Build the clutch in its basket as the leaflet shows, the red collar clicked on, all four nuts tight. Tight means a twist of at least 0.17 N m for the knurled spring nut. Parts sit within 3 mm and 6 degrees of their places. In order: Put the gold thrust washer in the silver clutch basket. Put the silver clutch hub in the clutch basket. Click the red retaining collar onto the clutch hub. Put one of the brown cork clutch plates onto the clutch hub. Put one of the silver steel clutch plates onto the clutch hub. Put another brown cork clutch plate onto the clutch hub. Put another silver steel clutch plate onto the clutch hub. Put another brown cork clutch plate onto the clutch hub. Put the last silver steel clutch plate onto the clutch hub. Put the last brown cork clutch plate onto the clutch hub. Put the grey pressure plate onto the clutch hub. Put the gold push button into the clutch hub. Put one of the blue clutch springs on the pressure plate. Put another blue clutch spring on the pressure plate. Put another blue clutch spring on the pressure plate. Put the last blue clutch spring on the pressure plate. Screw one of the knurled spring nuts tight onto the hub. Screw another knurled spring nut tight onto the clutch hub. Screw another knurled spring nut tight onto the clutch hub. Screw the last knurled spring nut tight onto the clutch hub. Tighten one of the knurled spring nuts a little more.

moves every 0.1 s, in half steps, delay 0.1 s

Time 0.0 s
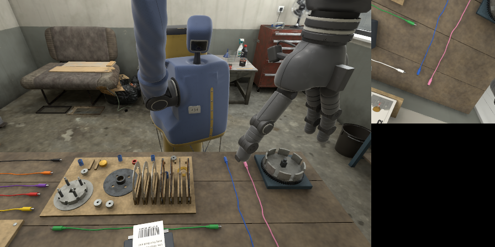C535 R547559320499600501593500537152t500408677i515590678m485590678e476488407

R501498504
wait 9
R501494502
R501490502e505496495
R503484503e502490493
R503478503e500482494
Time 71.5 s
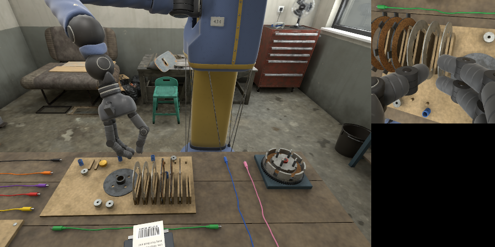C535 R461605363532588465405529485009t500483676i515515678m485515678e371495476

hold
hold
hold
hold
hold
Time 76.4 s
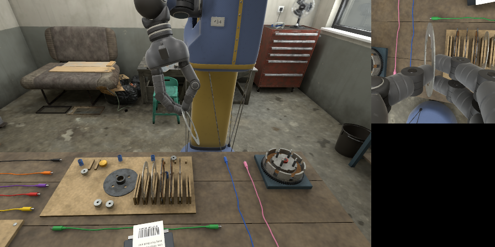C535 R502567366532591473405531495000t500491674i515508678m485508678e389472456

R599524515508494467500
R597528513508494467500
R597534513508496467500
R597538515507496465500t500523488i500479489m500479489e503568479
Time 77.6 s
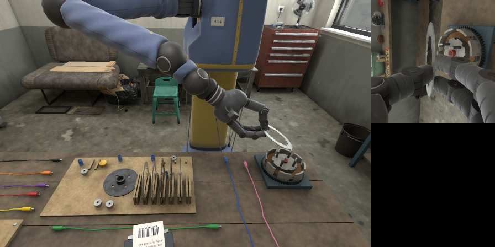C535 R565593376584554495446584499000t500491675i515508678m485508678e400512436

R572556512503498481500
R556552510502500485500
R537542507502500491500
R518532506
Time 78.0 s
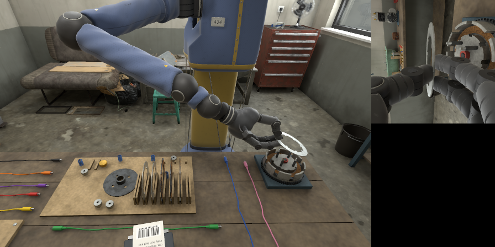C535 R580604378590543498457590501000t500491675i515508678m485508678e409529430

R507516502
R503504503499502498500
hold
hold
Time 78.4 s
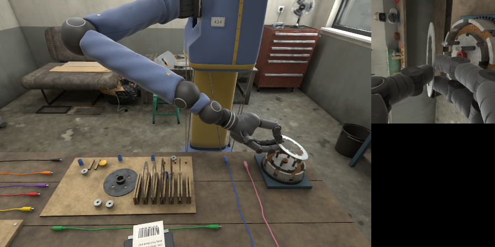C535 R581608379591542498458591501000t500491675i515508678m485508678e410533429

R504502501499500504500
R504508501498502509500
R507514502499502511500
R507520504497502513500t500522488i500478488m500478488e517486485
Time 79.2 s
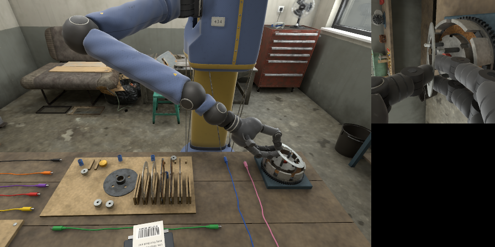C535 R582616379586551496449586501000t500491675i515508677m485508678e414532426

R501518502
R502514501
R502512501
R502510501
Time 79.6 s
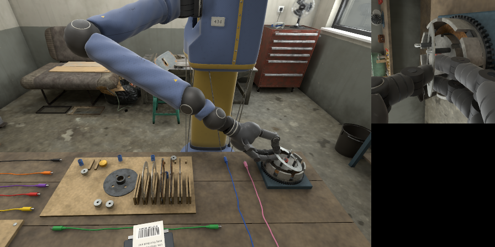C535 R582620379586551496449586501000t500491675i515508677m485508678e415534426

hold
R501500504
hold
hold
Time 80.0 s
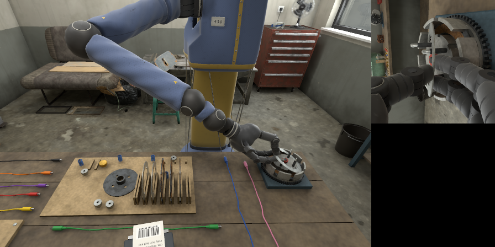C535 R582621379586551496449586501000t500491675i515508677m485508678e415535426

R502494501t500517492i500483492m500483492
R502492501t500506498i500494498m500494498
R496494501t500499500i500501500m500501500
R490498503t500498500i500502500m500502500
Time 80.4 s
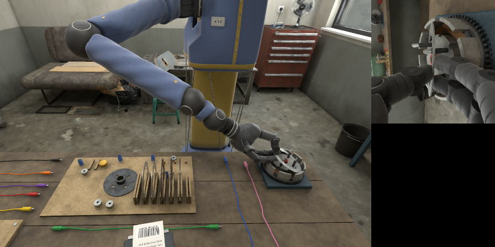C535 R582621379586551496449586501000t500490675i515509678m485509678e415535426

R488500503t500498499i500503499m500503499
R486500504
R488500503
R490502503t500501500
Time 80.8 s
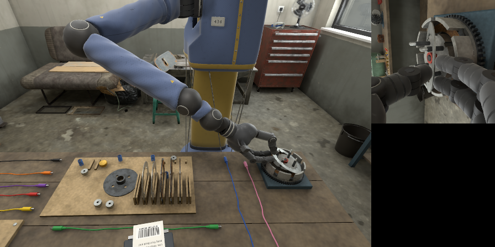C535 R579621379586551496449586501002t500487675i515512677m485512677e413535428

R490502503
R490502501
R488504501t500499500i500501500m500501500
R485504504t500497501i500502500m500502500
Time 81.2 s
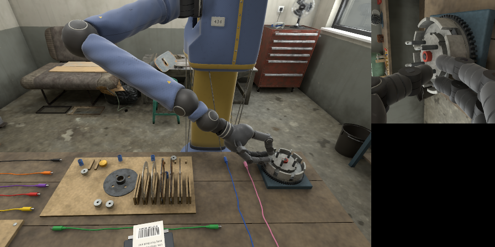C535 R576622379586551496449586501001t500488675i515512677m485512677e411535429

R476490504i500502501m500502501
R466470503499500502500t500497502e473470515
R446458498496502516500t500498501
R428452494493504529500
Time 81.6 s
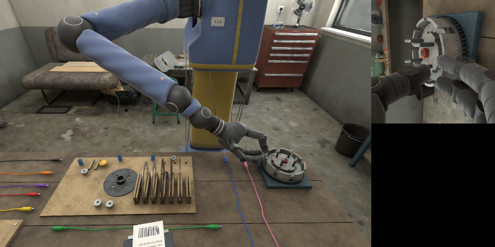C535 R569619379585552495448585500007t500485676i515514678m485514678e407532432

R415452492490506540500
R411456491488506547500
R412460488489508553500e501388498
R414462488488508557500e521384486
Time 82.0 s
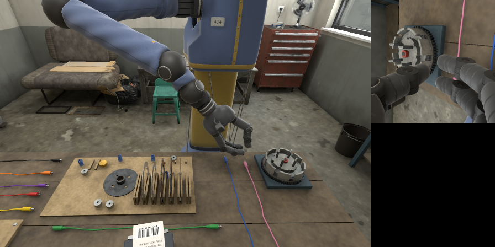C535 R549610376566574486425566497008t500484676i515514678m485514678e401512435

R416466487486508557500e534390481
R416468487486508557500e547398475
R416472487486508557500e560406469
R413474484486508557500e570412467
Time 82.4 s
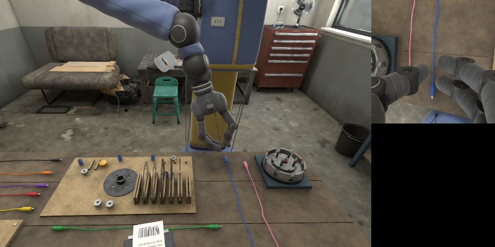C535 R529604373530592473405531497008t500484676i515514678m485514678e406489433

R409476483488508557500
R408480481489508553500
R418488480489508544500
R431498481492506533500e544476480
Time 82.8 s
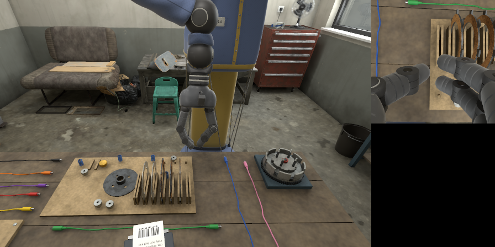C535 R507600368493593464400493501008t500484676i515514678m485514678e419473427

R456508483495504520500
R480516487499502511500
R494512493
hold
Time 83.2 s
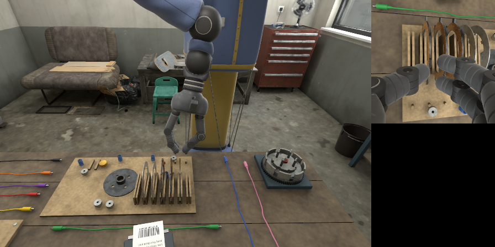C535 R498603364481591462402481504008t500484676i515514678m485514678e424470425

R503498503
hold
hold
hold
R520484505499500498500t500494500i500506500m500506500
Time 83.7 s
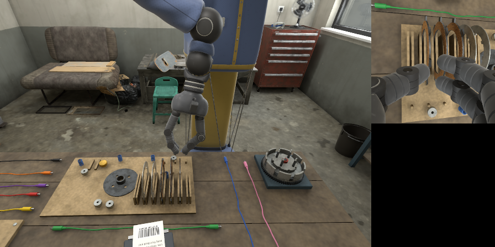C535 R498603364481590462402481504008t500484676i515514678m485514678e425471424

R539474508501498496500
R565478512506498490500
R587488516510498483500
R598498517514496476500e504520491
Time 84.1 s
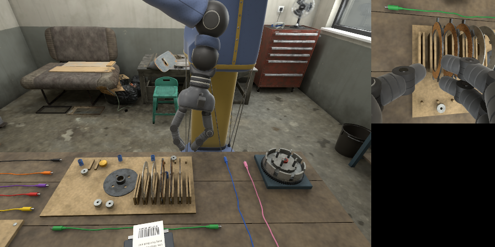C535 R506600366485592463401485503018t500479676i515520678m485520678e428469423

R598506517515494471500e496528493
R595508516515494469500
R597512515516494469500
R597516515518494466500
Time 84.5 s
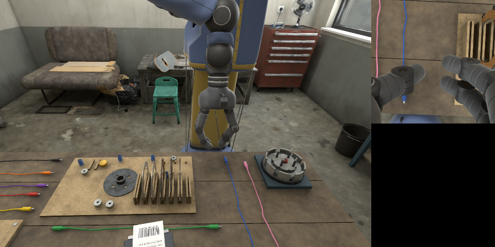C535 R528601370504596474400504499019t500478676i515520678m485520678e429474420

R598520517518494466500
R595522516516494467500e495566489
R595524516516494467500e497564490
R593528516515494469500
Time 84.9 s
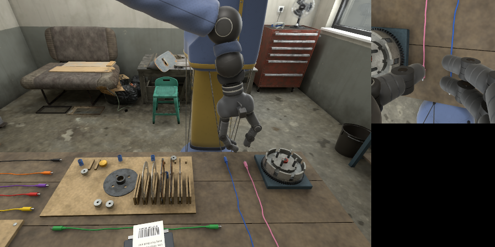C535 R550606374528595487404528497020t500478676i515520678m485520678e429487417

R591532515513496472500
R580534514510496477500
R563536510508498483500
R539532506504500491500
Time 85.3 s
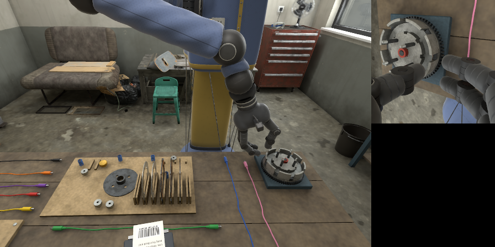C535 R570613377546589499411546498020t500478676i515520678m485520678e433501413

R518528506501500496500
R505514505
R501504502499500498500
hold
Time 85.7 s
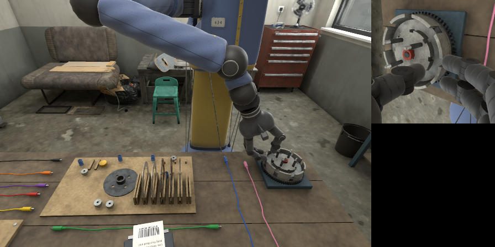C535 R575619378549587501413549498020t500478676i515520678m485520678e435507412

hold
R490480501499500502500t500504500i500495500m500495500
R473462499497500505500
R447456496493502512500t500504500e473450515
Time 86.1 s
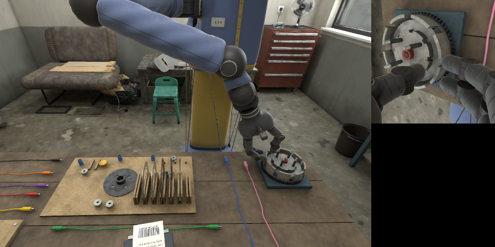C535 R574617378550587500413550498018t500479676i515520678m485520678e434506413

R426458495491504519500t500506498i500495498m500495498e474436519
R415460492488504524500t500501500i500499500m500499500e475432521
R411466491486504526500
R408468489485506531500t500499501
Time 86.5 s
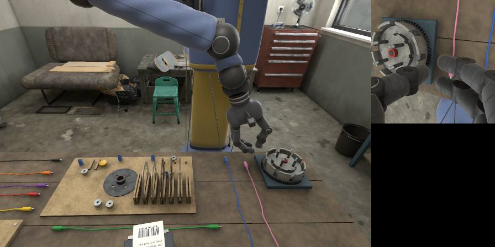C535 R558609376539592493408539497007t500485675i515514677m485514677e428493417

R406474490484506533500
R406476490483506536500e505442509
R406478490483506536500e510444508
R406482488483506536500e508448508
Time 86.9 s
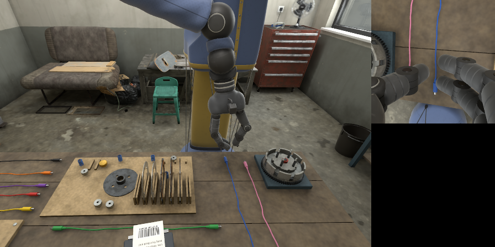C535 R536603373517596480401517498009t500484676i515515678m485515678e426481421

R404486488484506533500e510464506
R405488486485506531500e504470507
R409494485487504528500e502480506
R417500485488504524500e497492505
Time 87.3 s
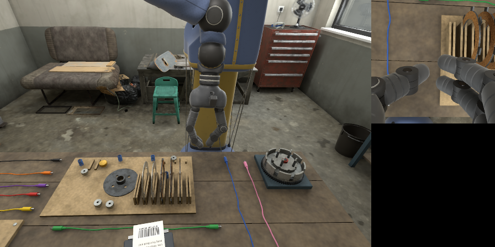C535 R514600369494594468400494501009t500484676i515515678m485515678e426471423

R432504485491504519500e493500504
R460514488e498510499
R482520488
R497512495499500502500
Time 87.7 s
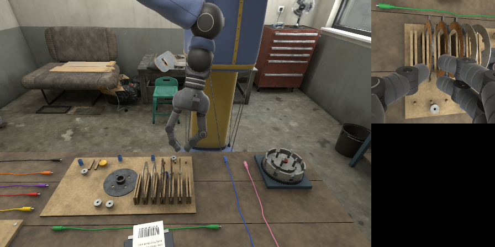C535 R499602365482591462402482504009t500484676i515515678m485515678e425470425

hold
hold
hold
R502498501
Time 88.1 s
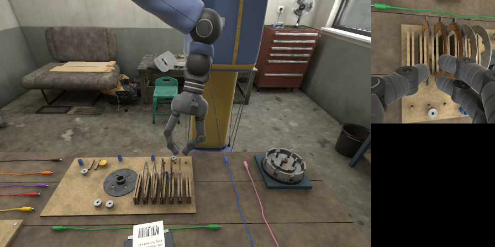C535 R498604364481590461402481504009t500484676i515515678m485515678e425471424

R503506497
R502518491502502501500
R501524489504502501500
R504522491
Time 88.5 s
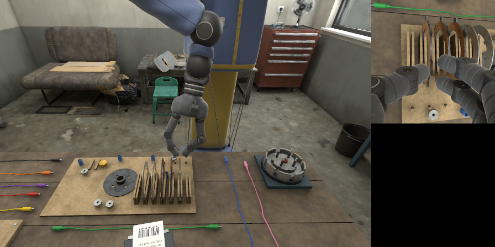C535 R498606363480591462402481504009t500484676i515515678m485515678e426473423

R502518493
R501514496
R501512498
R503512495
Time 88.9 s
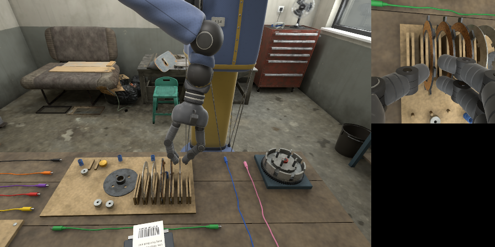C535 R498611361480591464402480504009t500484676i515515678m485515678e427476421

R503510497
R502504499
hold
hold
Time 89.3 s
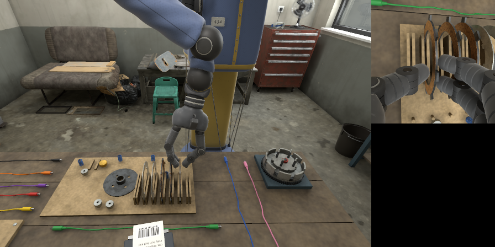C535 R498613360480591464402481504009t500484676i515515678m485515678e428478420

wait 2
Rt500505500i500495500m500494500
R501496502
Ri500494500m500494500
Ri500495499m500499499
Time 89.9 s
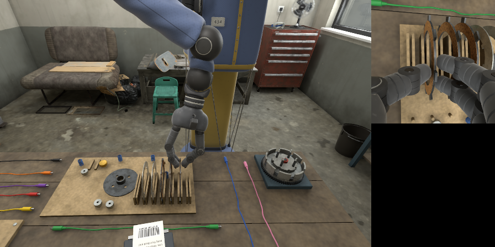C535 R498613360480591463402481504002t500487676i515512678m485512679e427478420

Rt500510495i500493496m500492496
Rt500520490i500486493m500484492
Rt500527484i500480489m500478489
R501494504t500526485i500480490
R502486506t500525486
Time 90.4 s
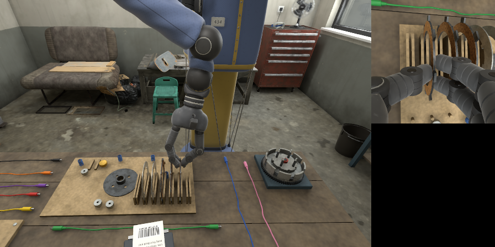C535 R498613360480591463402481504000t500490675i515509677m485509678e427478420

R500478508
R500472508499500498500
R502466506500498494500
R501458504500496494500
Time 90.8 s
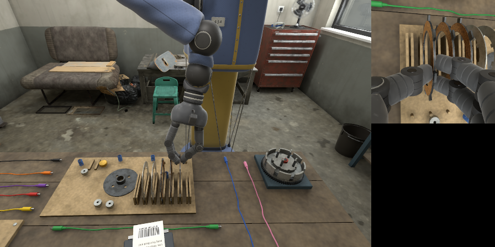C535 R498609361481591463402481504000t500490675i515509677m485509677e425476422

R501448504500496494500e472476526
R501440504500498494500e472472528
R507436504500498494500e474474528
R535444507502498493500e495480512
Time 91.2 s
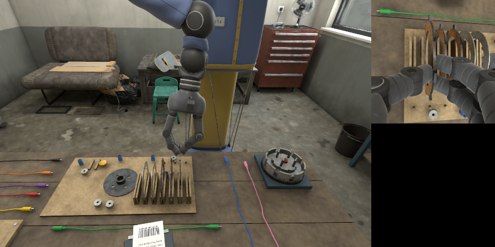C535 R498599361487592463401487502000t500490675i515509677m485509677e419470428

R568458513504498491500e517486493
R590478517505496480500e507504494
R598490519508494467500
R596500520511492458500
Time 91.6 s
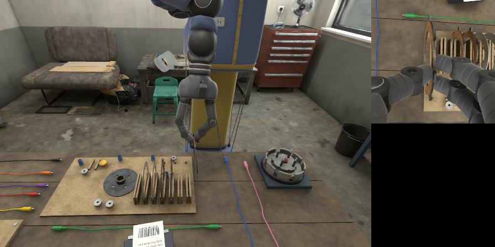C535 R510590364496594465400496500000t500490675i515509677m485509677e421467429

R594506520514492453500
R596512520515492448500
R596514518515490446500e448592516
R593516516513490447500e451592517
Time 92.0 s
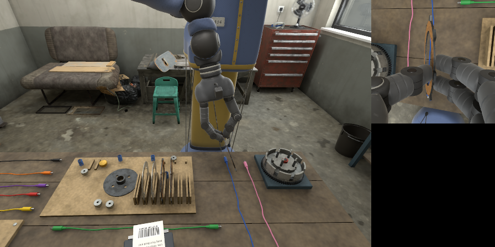C535 R533592369529593476404529496000t500490675i515509677m485509677e412480430

R592516519512490445500e460604515
R592520519514490444500e468614511
R593524516515492446500
R591532517513492449500
